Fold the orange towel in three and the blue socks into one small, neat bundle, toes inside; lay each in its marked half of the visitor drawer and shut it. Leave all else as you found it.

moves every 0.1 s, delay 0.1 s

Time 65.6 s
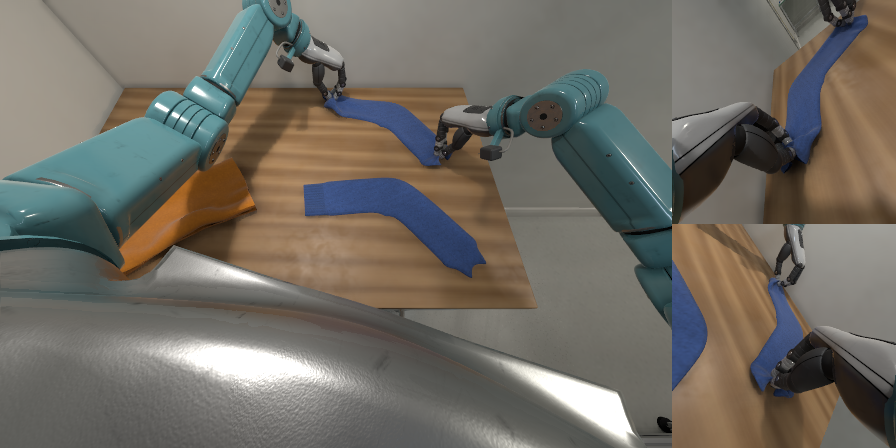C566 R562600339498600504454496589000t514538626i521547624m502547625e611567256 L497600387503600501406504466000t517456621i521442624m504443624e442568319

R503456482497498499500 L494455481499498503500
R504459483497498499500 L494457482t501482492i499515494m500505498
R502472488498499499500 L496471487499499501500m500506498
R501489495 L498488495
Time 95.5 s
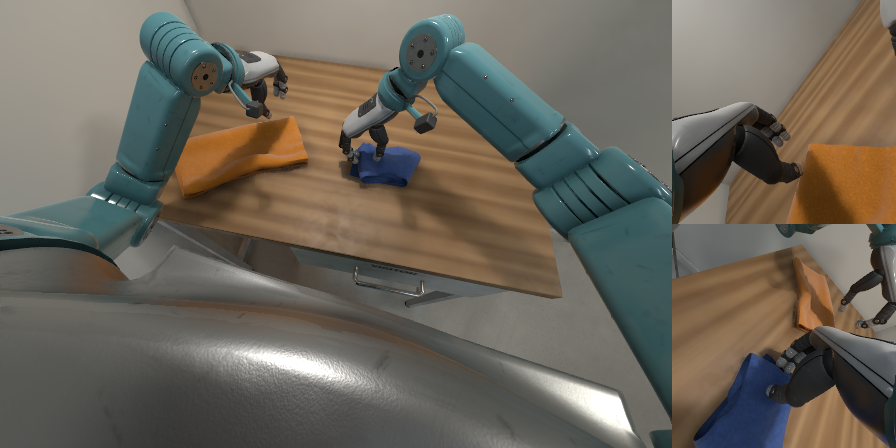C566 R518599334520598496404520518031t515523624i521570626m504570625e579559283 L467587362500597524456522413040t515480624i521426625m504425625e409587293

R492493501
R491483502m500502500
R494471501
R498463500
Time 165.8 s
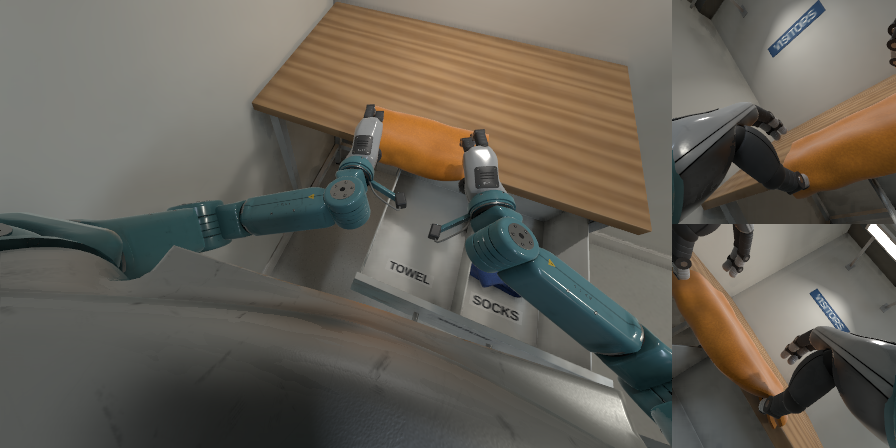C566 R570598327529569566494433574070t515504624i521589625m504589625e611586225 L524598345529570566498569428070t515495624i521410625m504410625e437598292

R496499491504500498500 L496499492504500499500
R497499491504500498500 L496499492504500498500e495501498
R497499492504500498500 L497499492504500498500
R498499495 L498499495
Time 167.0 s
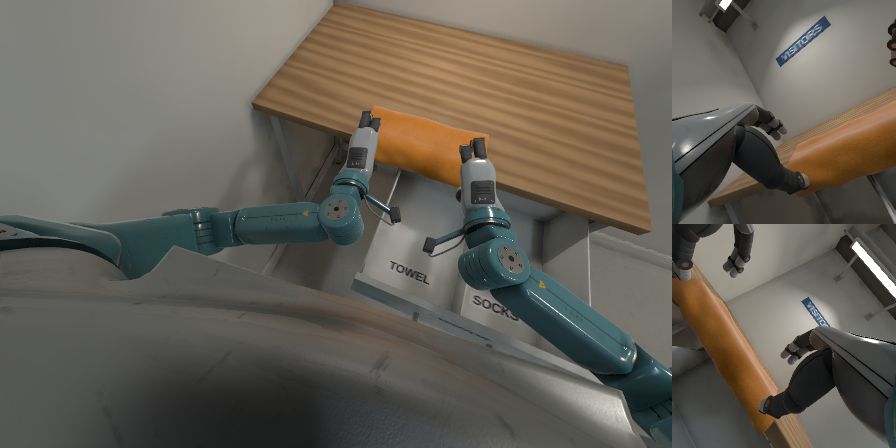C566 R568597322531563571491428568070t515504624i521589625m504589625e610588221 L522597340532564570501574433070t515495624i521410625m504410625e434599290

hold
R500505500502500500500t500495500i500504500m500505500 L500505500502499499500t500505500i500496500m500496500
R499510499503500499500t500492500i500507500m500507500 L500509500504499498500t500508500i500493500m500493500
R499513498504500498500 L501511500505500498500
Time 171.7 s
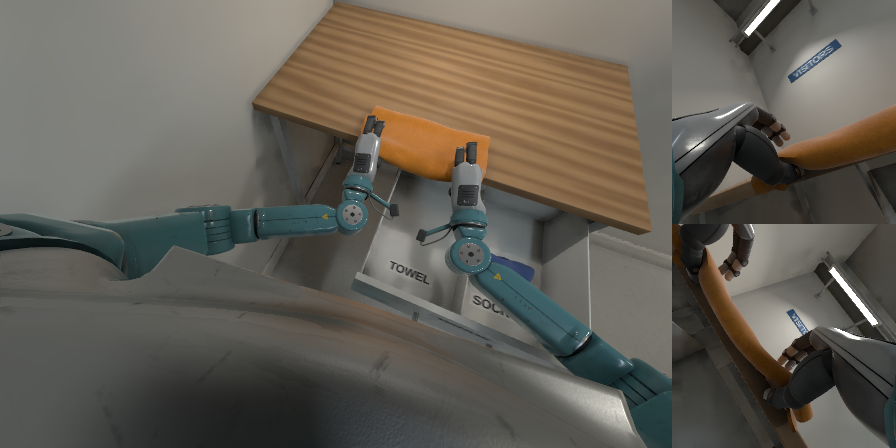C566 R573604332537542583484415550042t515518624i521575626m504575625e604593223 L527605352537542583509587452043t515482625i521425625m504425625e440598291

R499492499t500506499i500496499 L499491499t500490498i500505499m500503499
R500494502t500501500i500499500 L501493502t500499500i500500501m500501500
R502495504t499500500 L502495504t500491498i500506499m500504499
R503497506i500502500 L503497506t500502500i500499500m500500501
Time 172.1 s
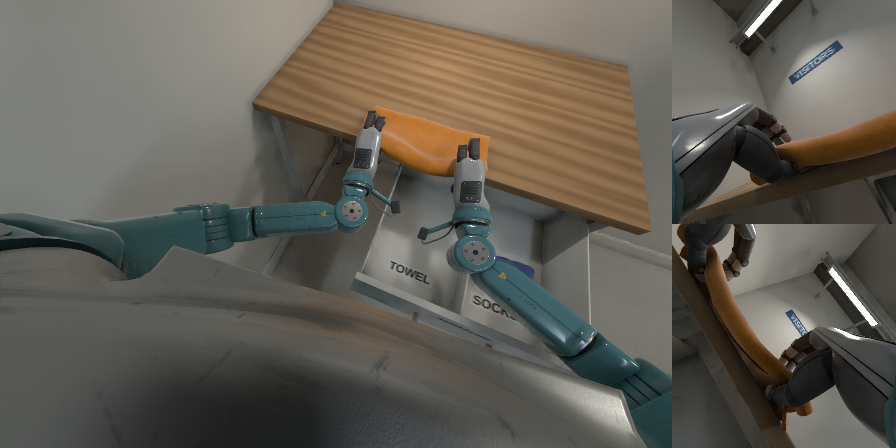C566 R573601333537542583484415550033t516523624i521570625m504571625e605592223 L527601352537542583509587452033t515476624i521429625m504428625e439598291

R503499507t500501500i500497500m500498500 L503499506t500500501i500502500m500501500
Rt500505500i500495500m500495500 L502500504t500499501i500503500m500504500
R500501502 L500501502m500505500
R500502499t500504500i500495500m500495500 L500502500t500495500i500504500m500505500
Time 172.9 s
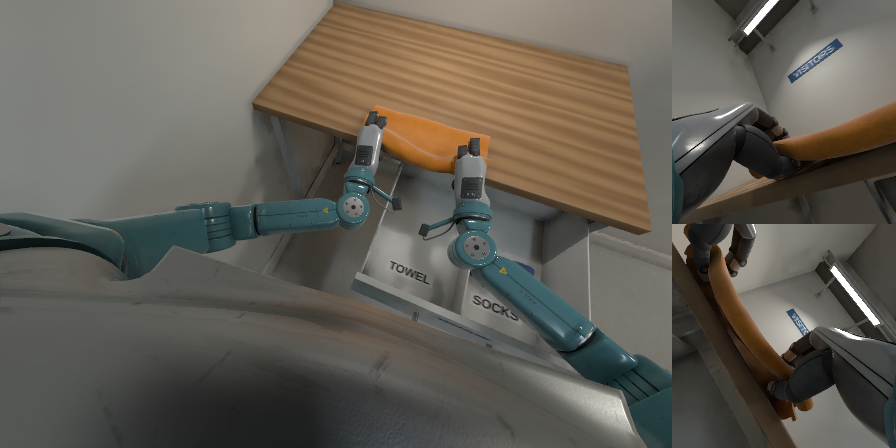C566 R573602334537543583484415551017t515530624i521561626m504562625e604592224 L528602354537543583509587451018t516470624i521436626m504438625e440598292

R500503499499500501500t500504500i500494500m500495500 L500502499t499495500i500506500m500505500
R500502499t500505500i500494500m500495500 L500503499499500500500t499495500m500505500
R500502499t500505500i500493500m500495500 L499503499t499495500i500505500m500505500
R499502499t500506500i500493499m500495500 Lt500494500i500506500m500505500
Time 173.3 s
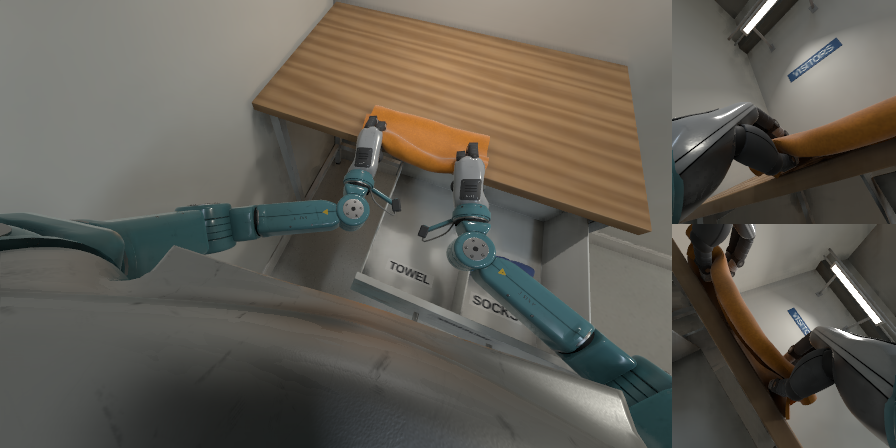C566 R573603334536544582485416552008t515532625i521555626m504557626e604592224 L528603353537543582509587451009t515466625i521441626m504443626e440598291

Rt500508499i500492498m500494500 Lt500493499i500507499m500506499
Rt500503499m500494499 Lt500496499i500508499m500507499
Ri500496499m500493499 Li500508499m500507499
Rt500511497i499493498m500497498 Lt500489497i499505498m500503498
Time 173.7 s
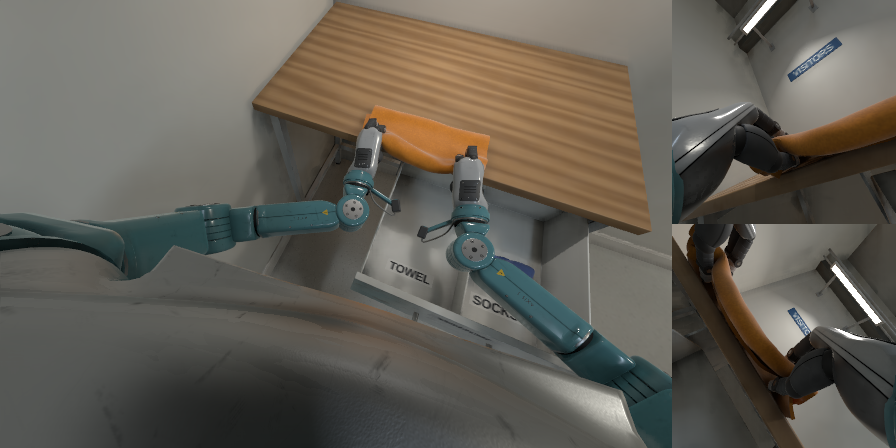C566 R573603334537544582485416551006t515531626i522552626m504553627e604593223 L528603353537543582509586451007t515468626i522445627m504447627e440598291

Rt501520494i498488495m501495496 Lt501477493i499511495m500505496
Rt502530490i498482493m501492495 Lt503467488i498516492m501509495
Rt503533487i498480491m501490495 Lt504464486i498517492m501511495
Rt503526491i500483493m500492496 Li498516492
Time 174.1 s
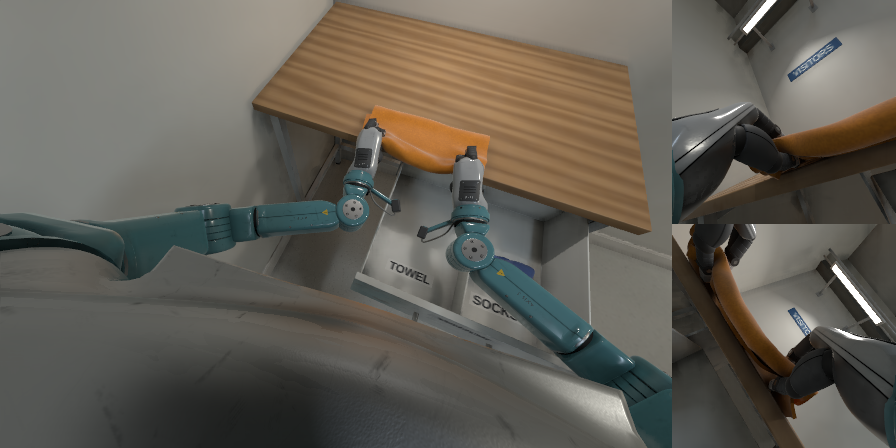C566 R573603334536544582485416552004t514534625i519552626m504552626e604593223 L528603353537543582509586451004t515467626i521449626m505447626e440598291

Rt502517495i502488496m500495498
Rm500495497
Lm500511494
Rm501494497
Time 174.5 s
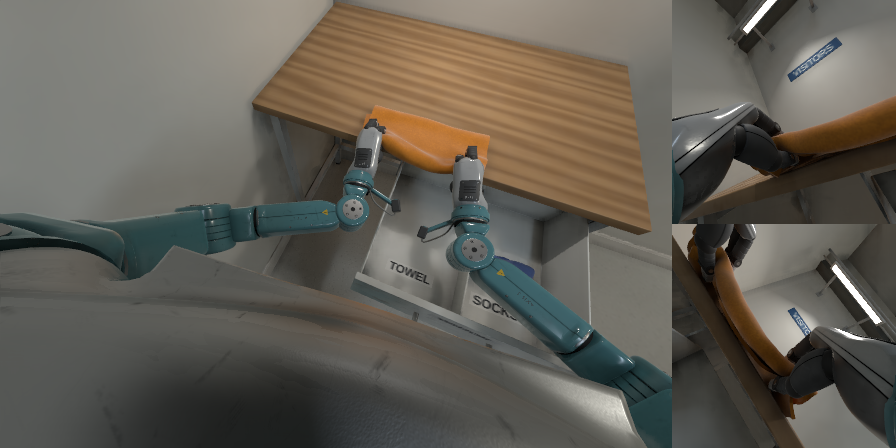C566 R573603334536544582485416552004t515533626i522552626m504553626e604593223 L528603353537543582509587451003t515465626i522446626m505447626e440598291

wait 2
R502492503495500502500 L501493503495500502500
R504481508489500505500 L503482508489499505500
R505474510486500506500t501519494 L505474511485499507500e506491514
R505473510484499506500 L505473510484500507500e509488517
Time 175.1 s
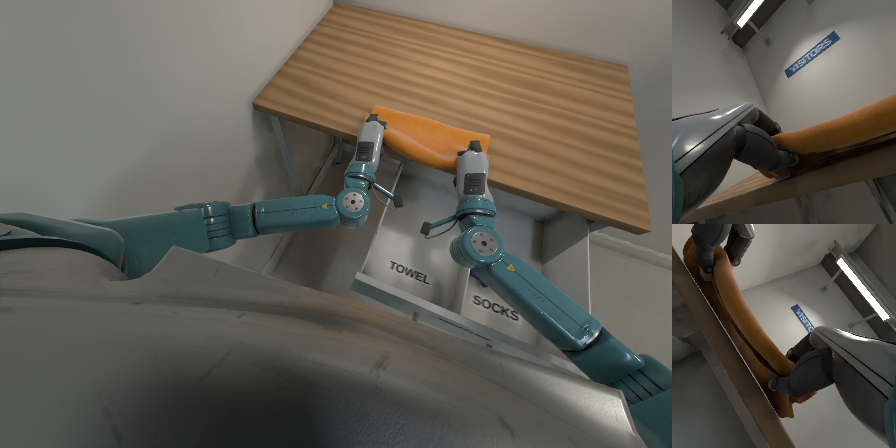C566 R574600335535551579488419558004t516533626i523551626m504553626e606591225 L528600355534551579506583444003t515465626i522446626m505447626e440597293

R505473510484499507500 L505473510484500507500i498519491e512487518
R504473510484500507500t501521493i497488495m500494497 L504473510484500507500e515485518
R503473510484500507500t501524492i497486494m500493497 L505473510484500507500e518483519
R503473509483500507500t502526490i497484493m500492496 L504472509484500507500e521480519
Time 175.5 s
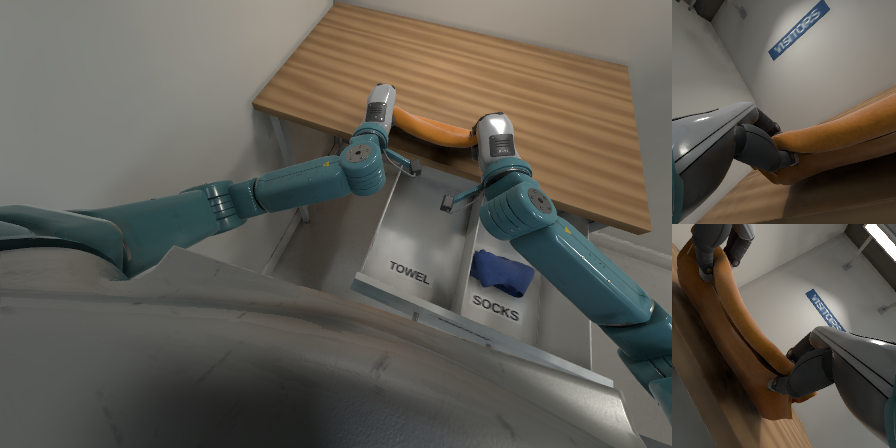C566 R576589339529570565494433574004t516532626i522551626m504552626e612582234 L530589359528571565498568427003t515465626i520447626m505447626e446592300

R504473509483500507500t502529489i498482492m500492496 L504472509484500507500e523478519
R504472509484500507500t503531488i497481492m501491496 L504472509484500507500e524475519
R503472509484500508500t502533486m501490495 L504473509484500507500e525472518
R504473509484500508500i496481491 L504472509484500506500
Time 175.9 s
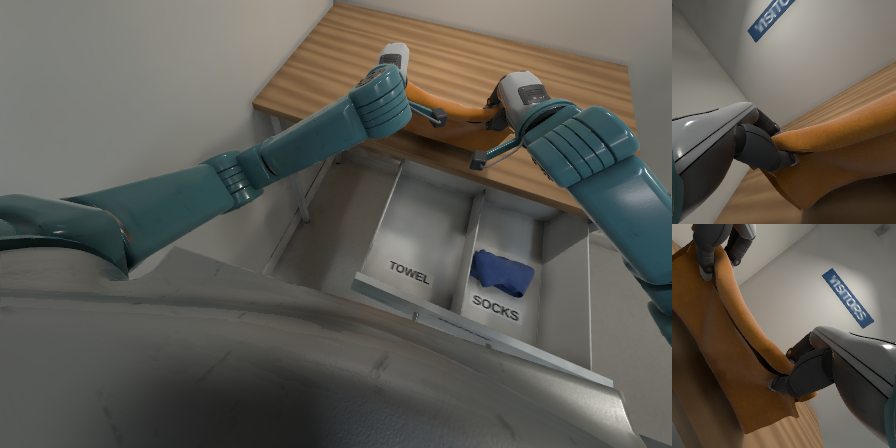C566 R577578342521586547500452588003t516532626i522550626m504551625e614572247 L531578362520586547492549413003t515465626i520447626m505447626e455583308

R502480506488499505500 L503480506488500504500
Rt503529489i498484493m501493497 L501491502
Rt501522493i498489495m501495498 L500499500499500501500
R500500500t501520494i498491496m501496498
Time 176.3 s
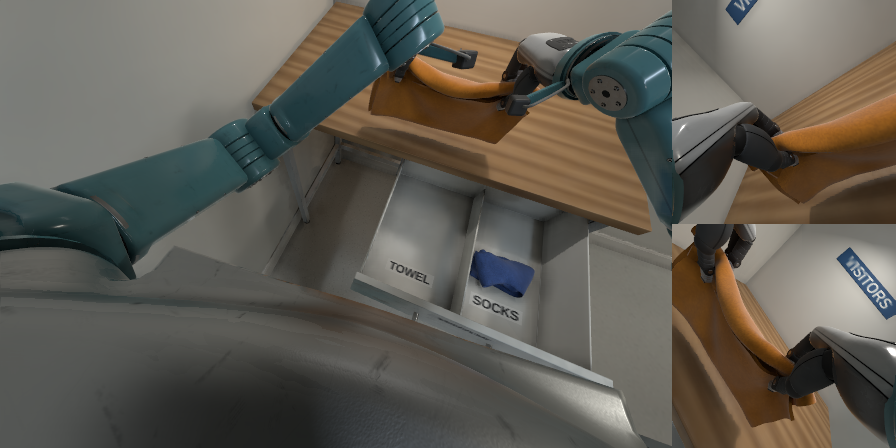C566 R578570344514594532502467594003t516532626i522549625m504550625e614564255 L533571364514594532489533406003t515465626i520447626m505447626e463574312

hold
hold
hold
hold
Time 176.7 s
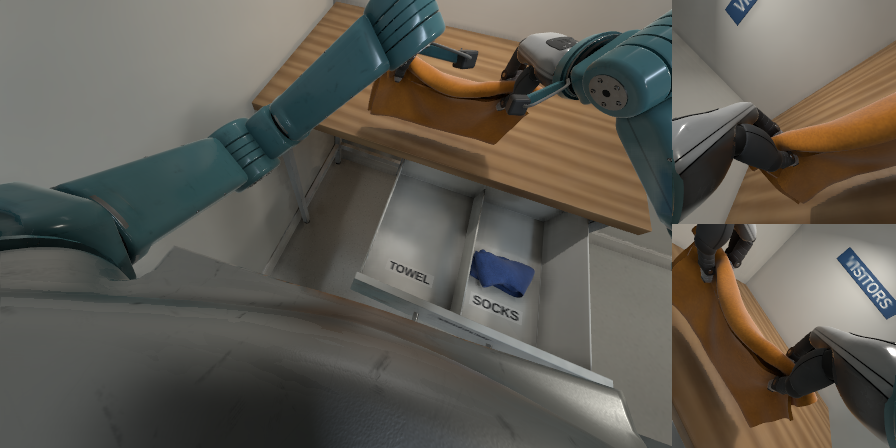C566 R578570344514594532502467594004t516532626i523550626m505551626e614564255 L533571364514594532489534406003t515465626i520447626m505447626e463574312

hold
hold
hold
hold
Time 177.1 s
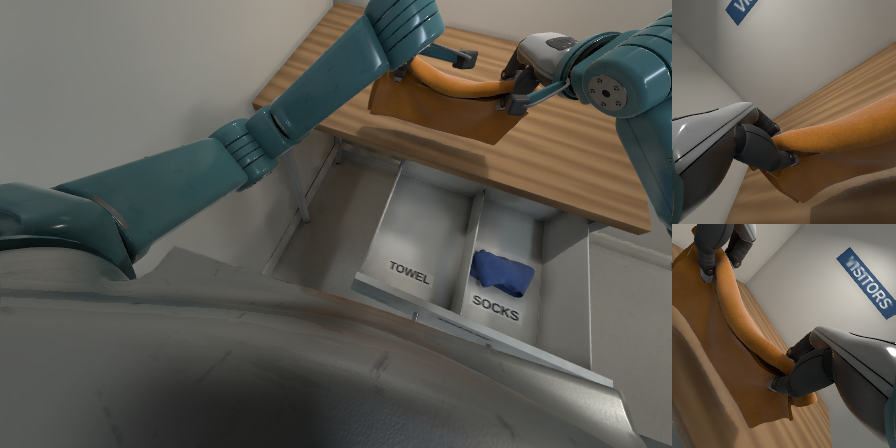C566 R578570344514594532502467594004t516532626i523551626m505551626e614564255 L533571364514594532489534407003t515465626i520447626m505447626e463574312

hold
hold
hold
hold
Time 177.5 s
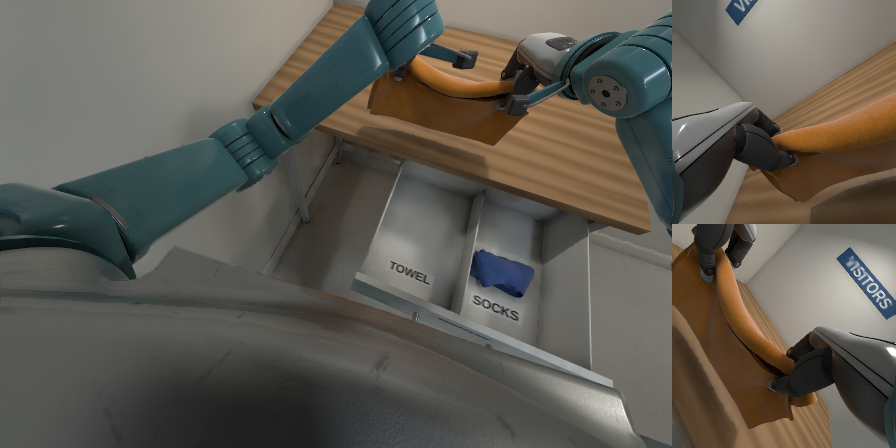C566 R578571344514594532502467594004t516532626i523551626m505551626e614564255 L533571364514594532489534407003t515465626i520447626m505447626e463574312

hold
hold
hold
hold
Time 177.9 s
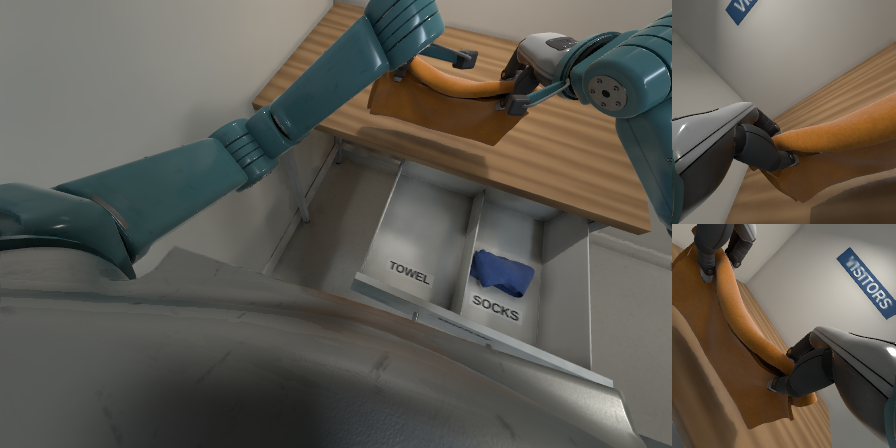C566 R578571344514594532502467594004t516532626i523551626m505551626e614564255 L532571364514594532489534407003t515465626i520447626m505447626e463574312

hold
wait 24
B499501497
B497504487
L500499500 B494509474
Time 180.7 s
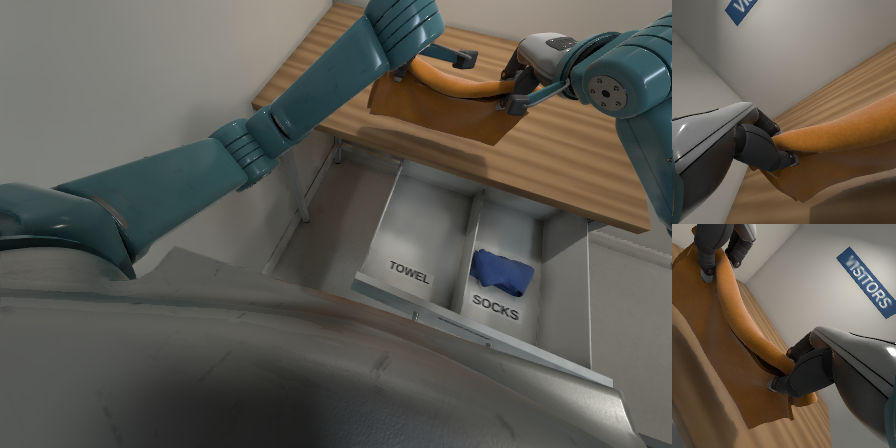C566 R578571344514594532502467594004t516532626i523551626m505551626e614564254 L533571364514594532489534407003t515465626i520447626m505447626e463574312

B491514461
B488518449
B487521440
B485523433
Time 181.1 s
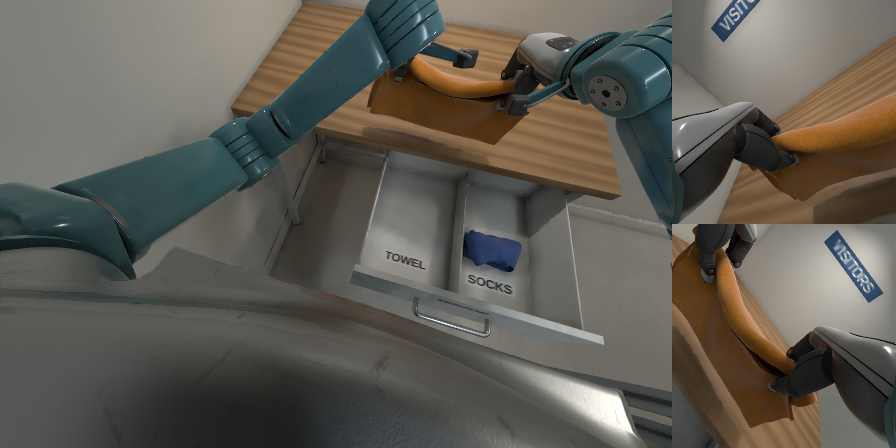C566 R578571344514594532502467594004t516532626i523550626m505551626e614564258 L533571364514594532489534406003t515465626i520447626m505448626e462574312

Rt501520494 B484525429
R500500500 B484526427
B485525428
B486524432
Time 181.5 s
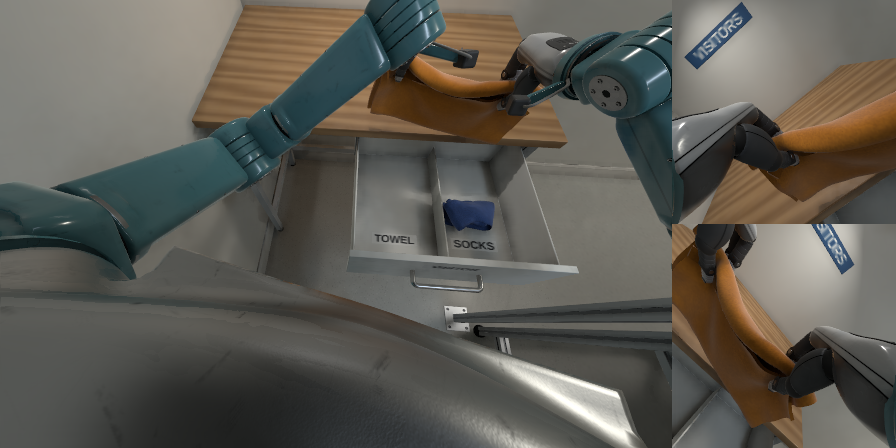C566 R578570344514593533502467594004t515532626i523550626m505552626e614564259 L533571364513594532489534407003t516465626i520447626m505448625e462574312

B487522439
B488518447
B490514457
B493510470
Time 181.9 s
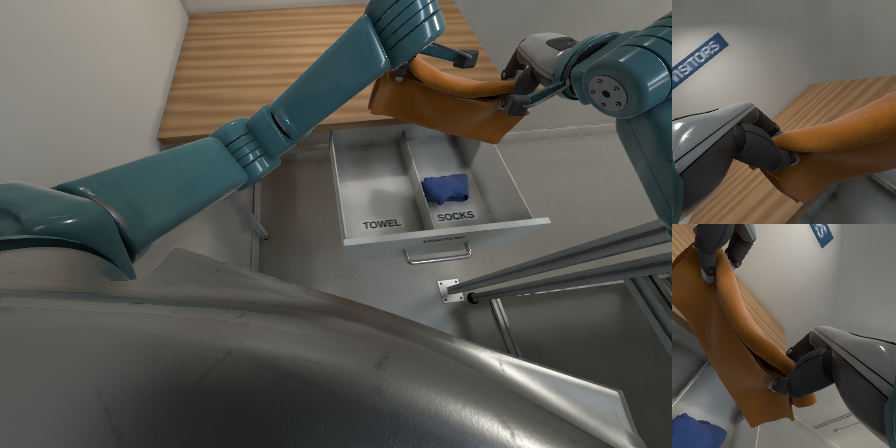C566 R578570344514593533502467594004t514532626i523550626m505552626e614564257 L533571364513594532489534407003t516465626i520447626m505448625e463574312

B496506484
hold
hold
hold
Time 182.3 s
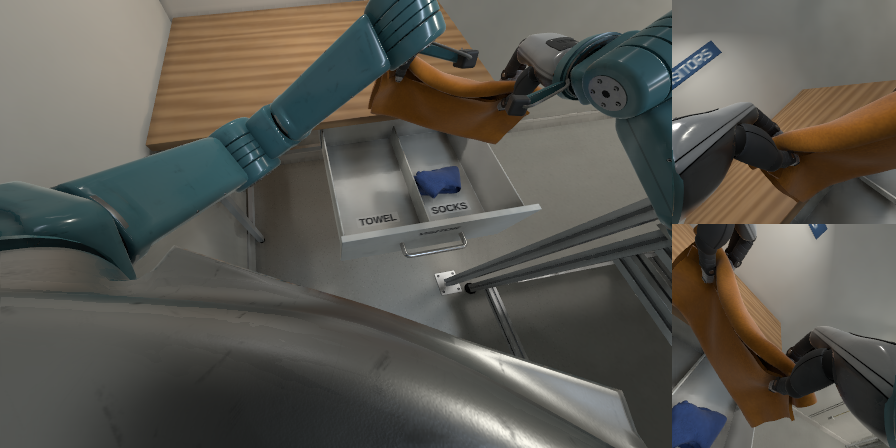C566 R578571344514594532502467594004t514532626i523550625m505552626e614564254 L533571364514594532489534407003t516465626i520447626m505448625e463574312

hold
hold
hold
hold
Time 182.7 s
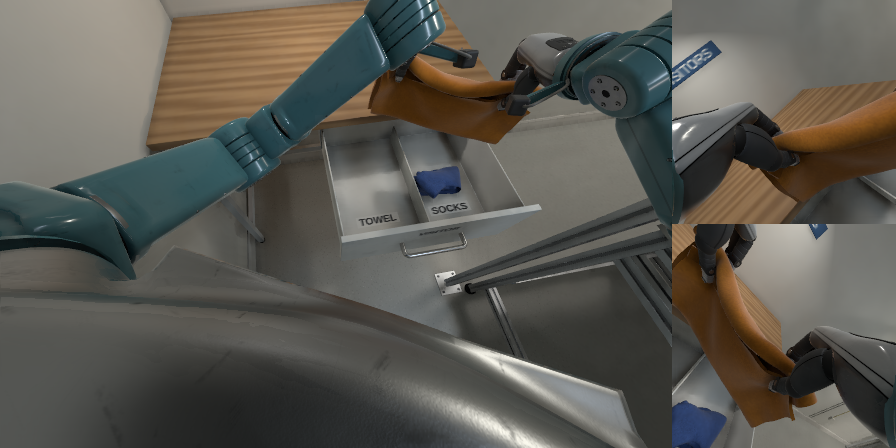C566 R578571344514594532502467594004t514532626i523550625m505552626e614564255 L533571364514594532489534407003t516465626i520447626m505448625e463574312

hold
hold
hold
R482506490497502502500 L490505498500504504500
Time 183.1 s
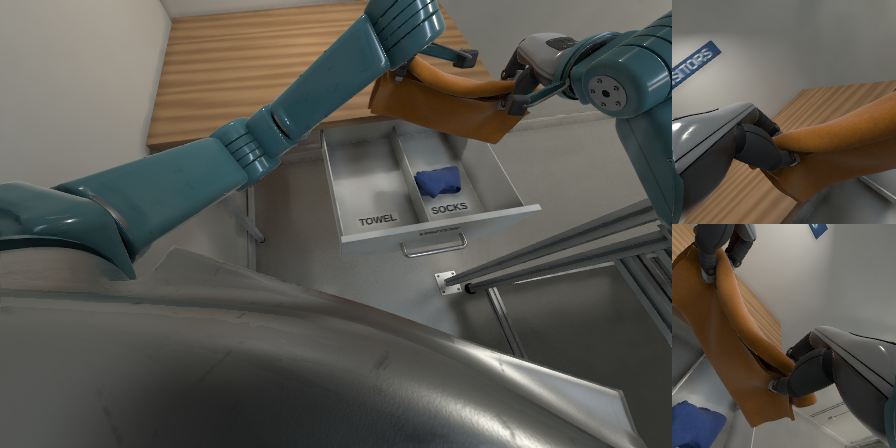C566 R578571344514594532502467594004t514532626i523550625m505552626e614564255 L533571364514594532489534406003t516465626i520447626m505448625e463574312

R464511480493504505500 L479511497501507508500
R455513475492505506500t502521493i497489495m500494497 L473514497501509509500
R456513475492505505500t503524492i497487495m500493497 L474514496501509509500
R457513475492505505500t503527491i497486494m500492496 L475514496501509509500
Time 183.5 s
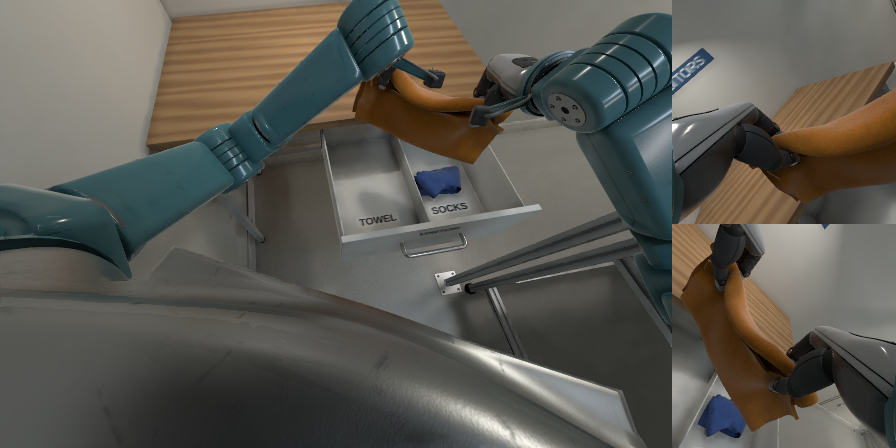C566 R564575336509597524510475596004t514532626i522550625m505552626e609567259 L524575363507594533476533409003t517465626i520447626m505448625e456576313

R456513476491505506500t503525492m500493497 L475514496501509510500
R456514476491505506500t503520494i500490496m500495498 L474514496500508510500
R456515476491505505500 L476515496500509509500
R458519478492507503500e468508516 L481519497500511508500
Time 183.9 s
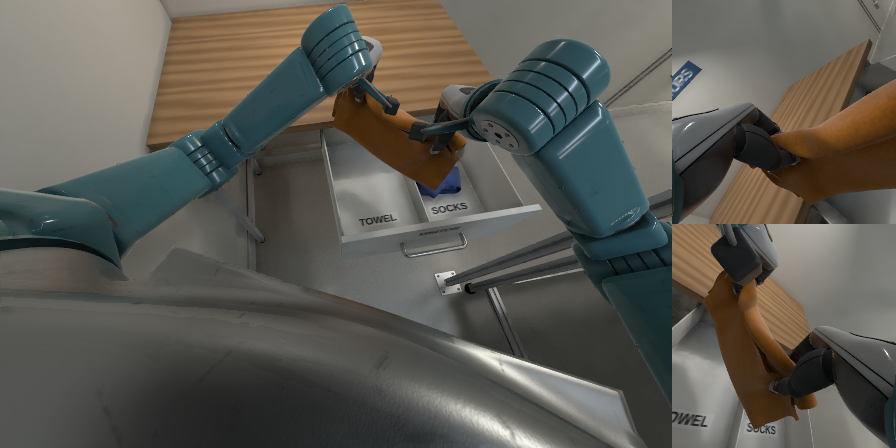C566 R545581325502599512518488598004t513532626i520549625m504551625e597572266 L513581361498594534461530413003t517465626i520446626m505448625e443579312

R458524480492510502500t503522493i499489495e477489521 L486525498499513506500
R461530483491512500500t503525492i497488495m501493497e484469528 L492531500498515504500
R464534485490514497500t504527491i497486494e479463530 L497534501497516503500e474503492
R468537487491515497500t504530489i497484493m501492496e470473525 L499538501497517503500
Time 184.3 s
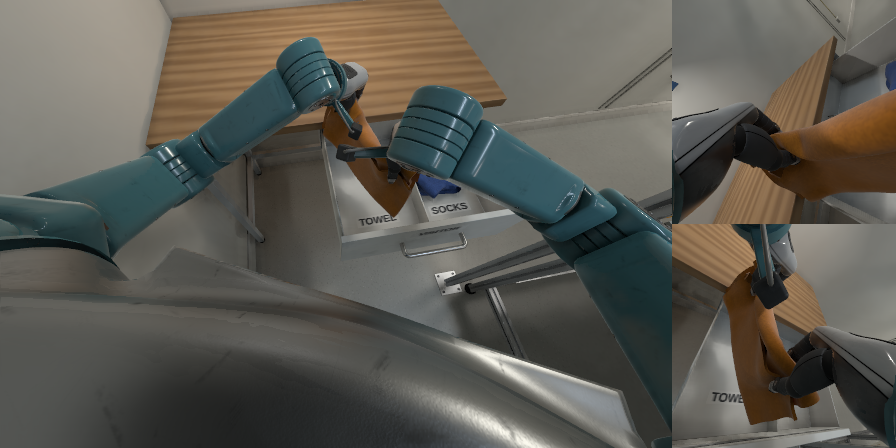C566 R527592317502600499533500594003t513532626i521550625m504551625e587568275 L508592360497594533442525423002t518465626i520446626m505448625e431581309

R470538489491515497500t505532488i500483492m500491496e466485518 L500540501496517502500
R477540492491510497500t506534486i501481491m500491495e471490512 L500545501494512500500
R485542495490505498500e479497506 L500549502492505498500
R494543498490501498500e488507500 L502551503492502497500
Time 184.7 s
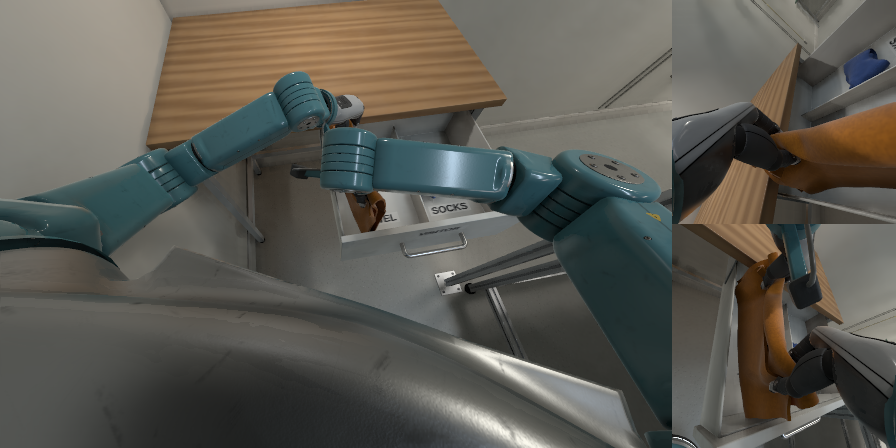C566 R516609313507599486549509586002t513532626i521549625m504550625e574560284 L508610360501596526427519435002t518465626i520446626m505449625e424583306

R501541500491500499500t505534486e494514496 L504549503493501496500
R510533501495499499500e504513494 L510537504496500496500
R518525502e513509493 L516525504499499497500
R523521503500499499500e518506493 L518519504500499497500
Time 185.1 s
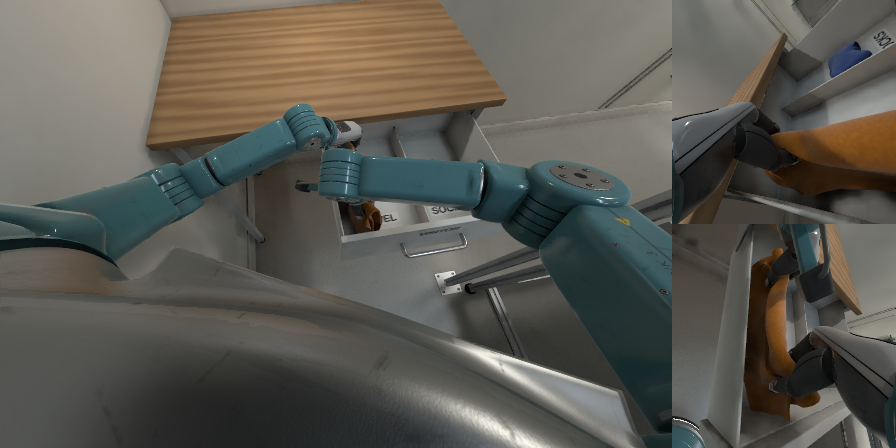C566 R518624313509597477551516585002t513532626i521549625m504550625e571564283 L511628361506598518427517434002t518465626i520446626m505448625e425587302

R524520503 L518518504501500497500
R523520503500500499500 L517517505501500496500
R524520503500500498500 L516515504501500495500
R523520503500499498500 L515515503501499495500
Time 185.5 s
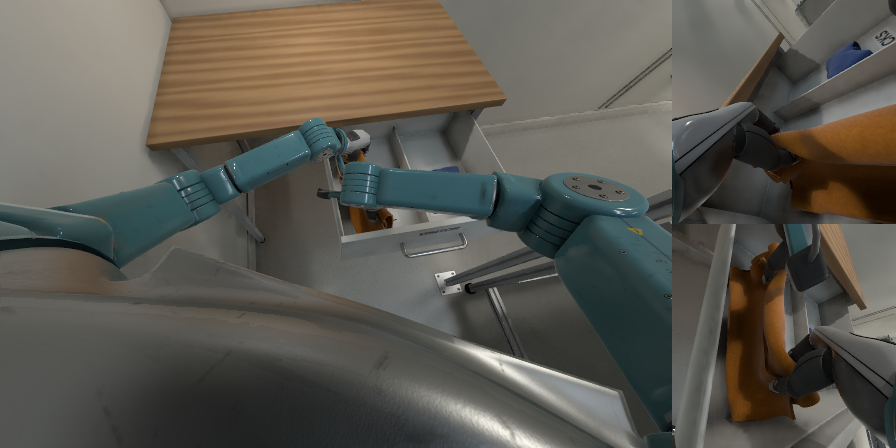C566 R527631314511597477551515585002t513532626i521549625m504550625e577566280 L518635362510598518427520434002t518465626i520446626m505448625e432590301

R522520503500499498500 L514515503501499495500
R519518502 L513513503
R516516502 L511512503501500499500
R515516502 L510511502
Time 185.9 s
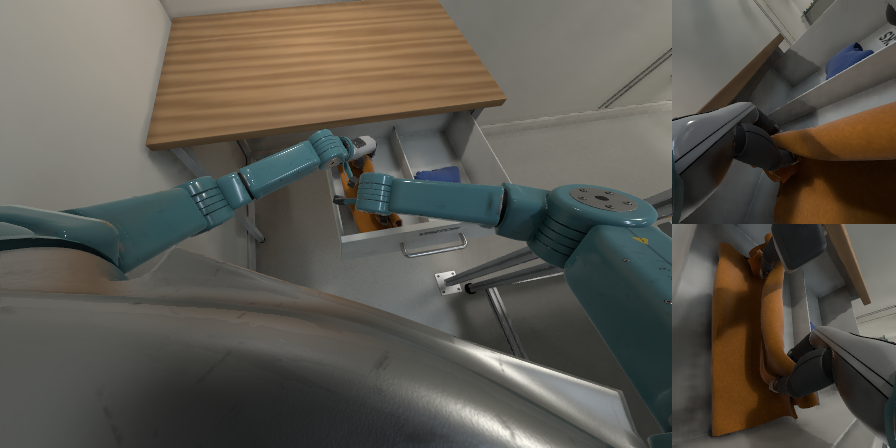C566 R537640316514596477552513585002t513532626i521549625m504550625e581568277 L524641363516597519429525434002t518465626i520446626m505448625e438592299

R513514501i497482491 L509510502
R508509500 L506506502
hold
hold
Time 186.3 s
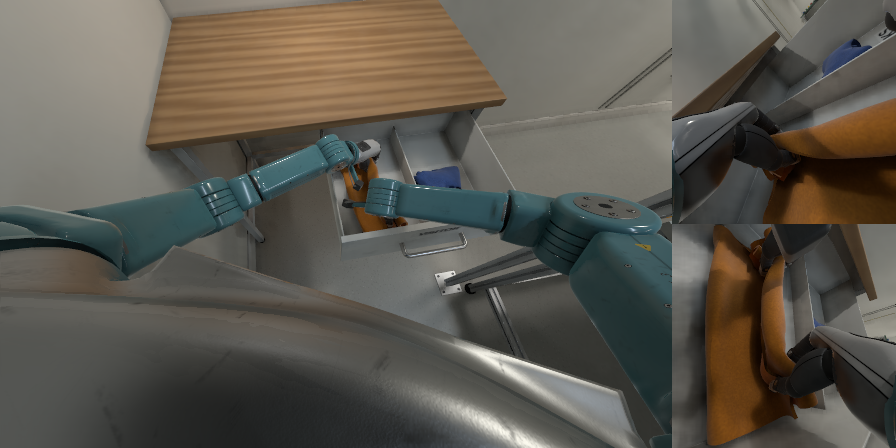C566 R541645316514596477552513585002t514532626i522549625m504550625e583570275 L528645364516597520429525434002t518465626i520446626m505448625e443593299

hold
R500501502 L499500503
R499500505e499497502 L498500507
R499500506e498496503 L498500509
R499500506500498501500 L498500508t500468486m500509495
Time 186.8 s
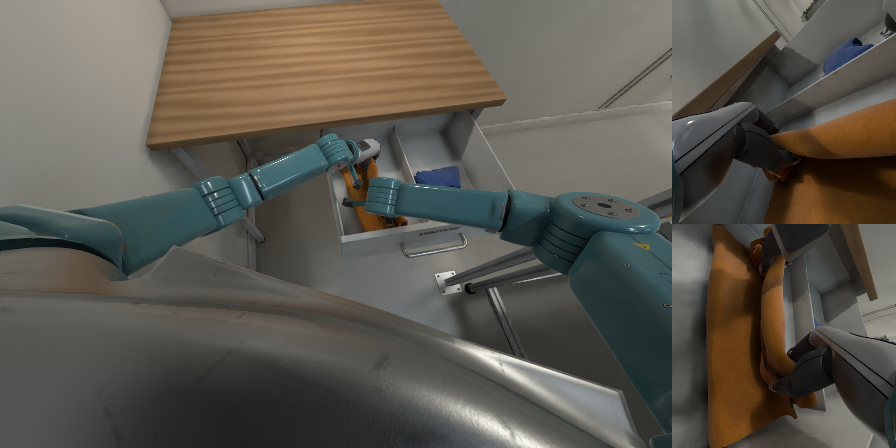C566 R541645318514596477552513585002t514532626i522549625m504550625e583570276 L527645365516597520429525434002t518465626i520446626m505448625e443592300

Rt503524491i498491496m501498498 L498500505t499478491i500511495m500503497
Rt502506497i499510501m501510500 Lt498496497i501496499m499491500
R500501499t501493499i500518501m501513500 Lt497510499i501486500m500487500
R500501499499500500500t501491499i499519499m500516500 Lt497512499i501485499m500484500
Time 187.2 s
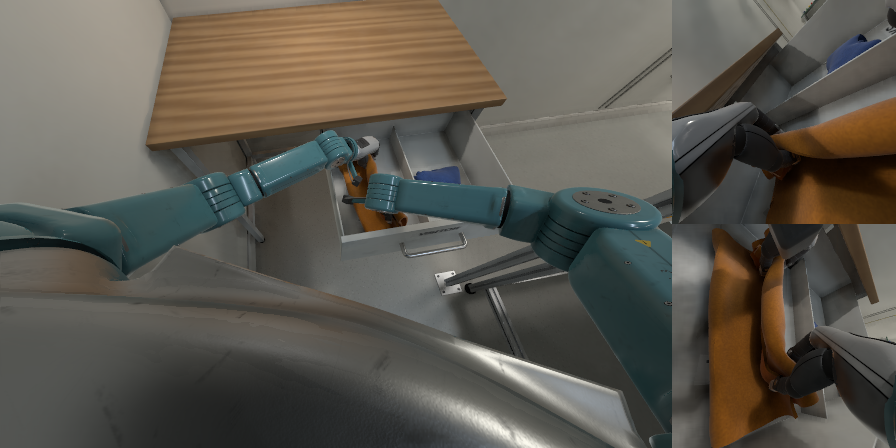C566 R541645319513597478551513585005t514533625i522552626m504554625e583569277 L527645367516597520429526434005t518465625i520444626m504445625e444591301

Rt501489499i498516498m500513500 Lt497513499i501487499m500488500
Rt500495500i499506499m500507500 Lt499506499i500495499m500494500
Ri500501500m500502500 Lt500501500i500499500m500499500
R501500501m500499500 L502500500i500502500m500501500
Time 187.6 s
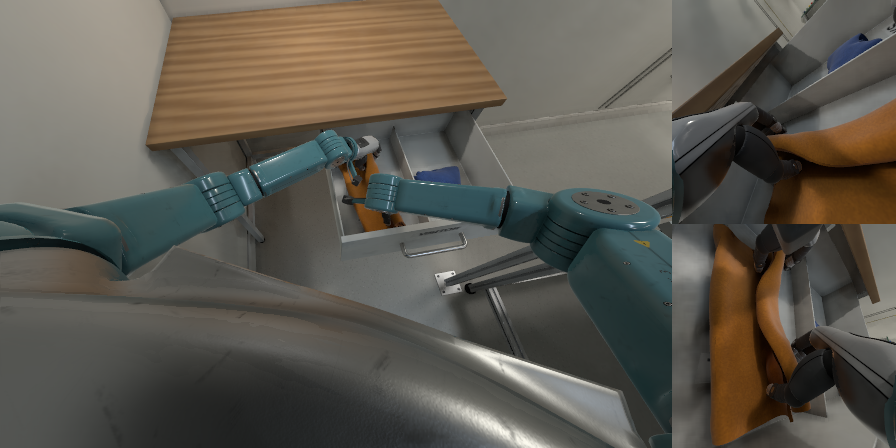C566 R541645319513596477551513585032t515524624i521572625m504570625e582569276 L527645367516597520429526434033t515477624i521429625m504429625e444591301

R505500501t500506499i500501500 L508500501t500494500i500501500
R509499502t501510499i500498500m500498500 L515500502t501488498i500505499m500503499
R512498502t501512497i500496499m500497499 L520498503t501483496i500508498m500505498
R513497502t501508498 L521497503t501489497i500506499m500504499
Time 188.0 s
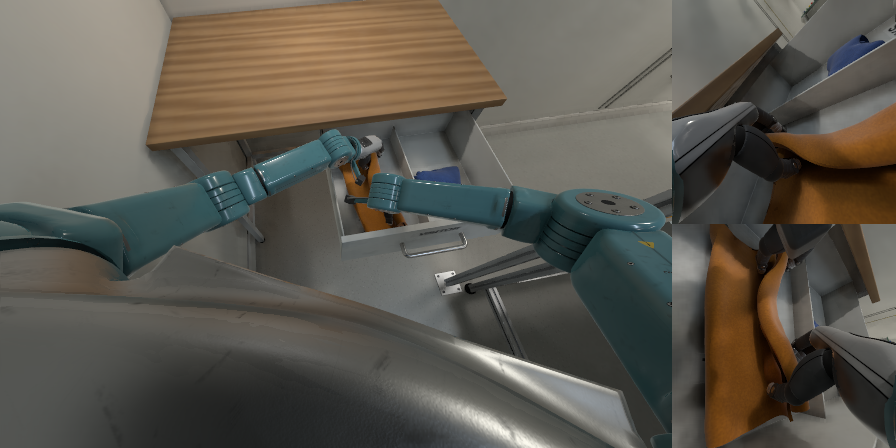C566 R543645319514596477551513585027t515528624i521571625m504569625e584569276 L530645368516597520429526434026t515472624i521431625m504431625e447591301

R514496502t500503500i500498500m500498500 L522495504t500497499i500502500
R513493503t499498501i500501501m500500501 L521493504t500503501i500498501
R508482502 L514482503t499505502m500500501
R502471501t499498501 L505471501t499505502i500498501
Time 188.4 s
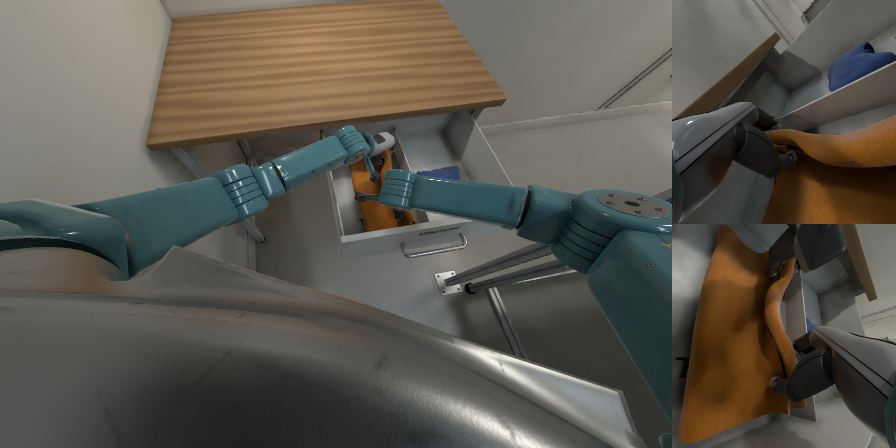C566 R548643320513596477550513585018t516535623i521568625m504567625e588567275 L539643369516597520429525434013t516463622i521436624m504434624e456588303

R499466500t500498501m500499500e508482504 L499465500
R498467499e506482505 L498467499
R499479499t500492500i500501500m500502500 L499480499
L499493500t500508500i500497500m500496500
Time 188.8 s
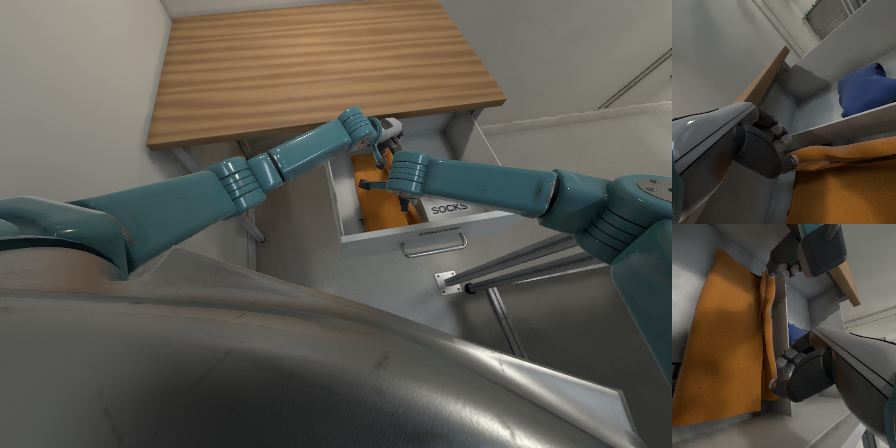C566 R548630320513597477550513585021t515532624i521568625m504567625e592561276 L540630369516597520429526434019t515468624i521434625m504434625e454586305

Rt500494500
hold
hold
R496507501501500500500t500504500i500496500m500495500 L499507498499500500500t500496500i500504500m500504500
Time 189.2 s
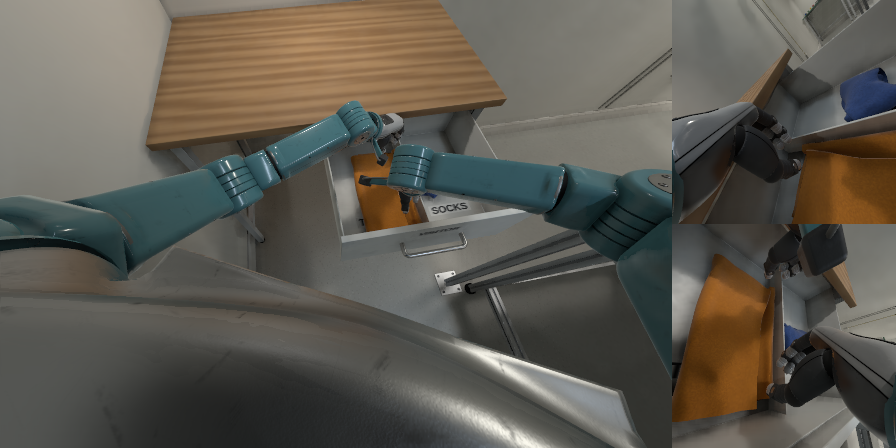C566 R548628320513596477551513585029t515525624i521569625m504569625e592560276 L540628369516597520429525434029t515475624i521431625m504431625e453586305

R493514501503501501500 L497514495497500501500
R492518501504501501500t500504500i500495500m500495500 L496518493495501502500i500504500m500504500
R493518500504501501500t500504500i500495500m500495500 L495518493495501502500t500497500i500504500m500504500
R493517500503501501500i500495500m500495500 L495518494496501502500i500504500m500504500
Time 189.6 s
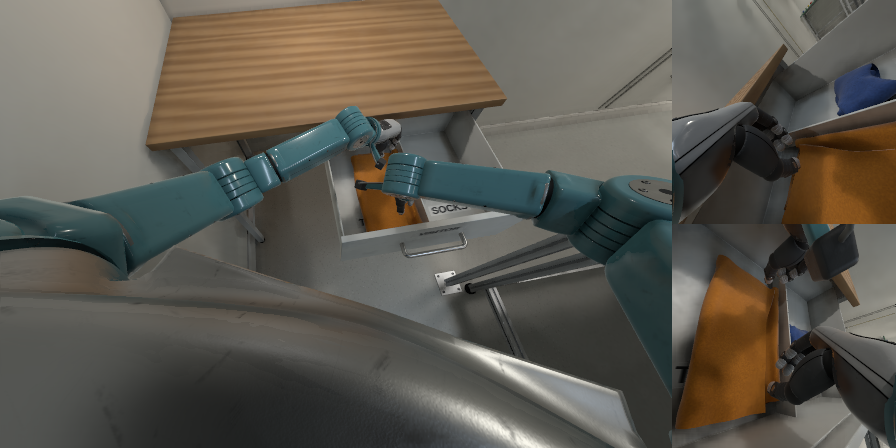C566 R546633321512597480551511585021t515528624i521565625m504564625e590563276 L539633367515598516429522433022t515472624i521435625m504434625e453586305

R492517500503501501500t500503500i500495500m500495500 L495518494496500502500i500504500m500504500
R492517501504501501500t500503500i500495500m500495500 L496517494496500502500t500498500i500504500m500504500
R494517501504501501500t500503500i500495500 L497517494496501501500t500497500i500504500m500504500
R496515500t500503500i500497500e493506500 L498515496497501501500i500504500m500504500
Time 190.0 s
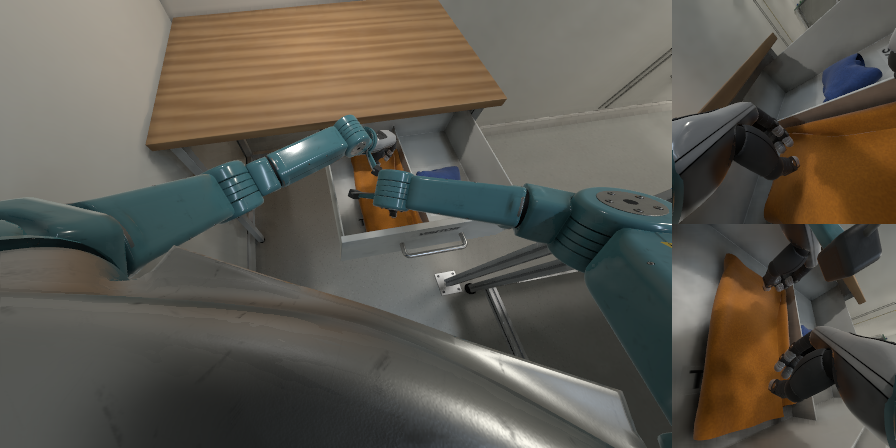C566 R543640321511598484552508585012t516532624i521559625m504558625e587568275 L537640364512599510428516433016t515470624i521439625m504439625e453587304

R498513500t499504500 L499513498t500497500i500503500m500503500
R500512501t499500500i500499500 L500512500
R502512500t500505498i500495498m500498499 L501512500t500497500
R506507500t500501500i499500500m499500500 L504507500
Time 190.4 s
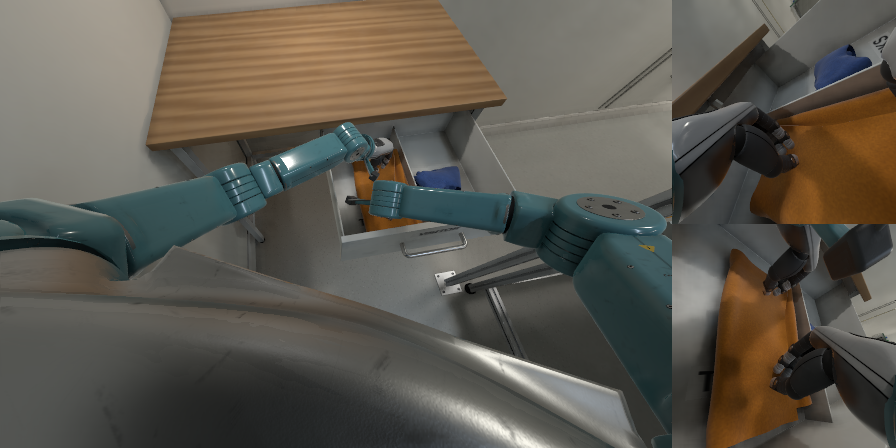C566 R542645321510599486553506585006t515535624i521556625m504556625e584570275 L536645363511599507427513433009t515467624i521443625m504443625e455588303

R510502501t500504499i500498499m500499499 L507502501t500497500
R512500502t501509497i499495498m500497499 L508500502t500493498i500506498m500503499
R513501503t502516494i499490496m500495498 L509501502t501484494i499512495m500506497
R512501503 L509501501t502478491i499515494m500508497
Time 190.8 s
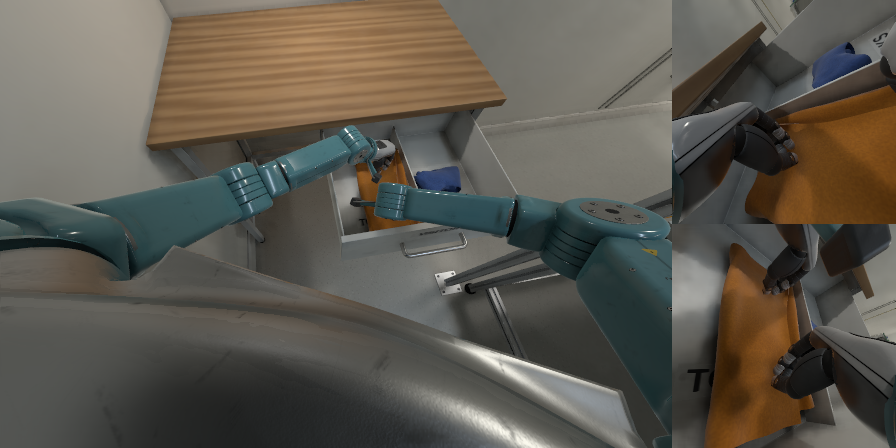C566 R545648322510599486553506585001t515538623i521554624m504555624e587571274 L538648364512599507427513433006t516464624i521444625m504443625e458587303

R511498502t502509497m500498499 L508498501t502484494i499510496
R507489501t502507498i500494498 L504489501t503488495m500503499
R502480500t502505498i500495498e507488503 L501480501t502491497i499509497m500502500e491496506
R499475500t500494502i501504501m500505502e506486505 L499475500t501507503i500495502m500494503
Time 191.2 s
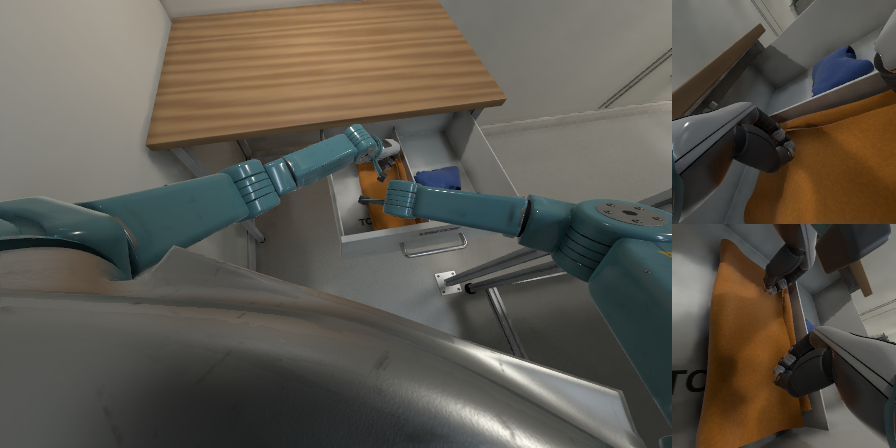C566 R549646323510599486553506585000t515543622i520552624m504551623e590569273 L541646364512599507427513433000t515456621i521448624m504450623e461586303

R498475500e505487504 L499474500
R498479500t500495502 L499480500i500496501
L500489500m500498500
hold
